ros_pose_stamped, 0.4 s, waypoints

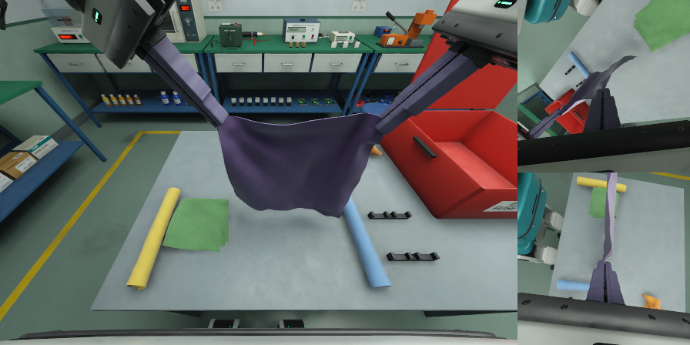R 405 -214 1137, 1 45 -89, 100 -1 1, 2. L 401 67 1155, 1 -55 -84, 49 73 -47, 2. Base. Head 0 48. Camera 148 0 1299, 67 0 -74, 0 -100 0
right_pose: {position: {x: 0.4045, y: -0.2137, z: 1.1369}, orientation: {x: -0.691, y: -0.685, z: -0.169, w: 0.160}}
right_gripper: {position: 0.0019}
left_pose: {position: {x: 0.4006, y: 0.0670, z: 1.1549}, orientation: {x: 0.241, y: 0.928, z: -0.274, w: 0.078}}
left_gripper: {position: 0.0018}
base: {forward: 0.0000, left: 0.0000, turn_left: 0.000}
head: {pan: -0.002, tilt: 0.839}

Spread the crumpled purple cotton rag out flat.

right_pose: {position: {x: 0.3914, y: -0.2213, z: 1.1511}, orientation: {x: -0.694, y: -0.693, z: -0.136, w: 0.136}}
right_gripper: {position: 0.0005}
left_pose: {position: {x: 0.3916, y: 0.0700, z: 1.1486}, orientation: {x: 0.266, y: 0.922, z: -0.270, w: 0.075}}
left_gripper: {position: 0.0000}
base: {forward: -0.0001, left: 0.0000, turn_left: 0.000}
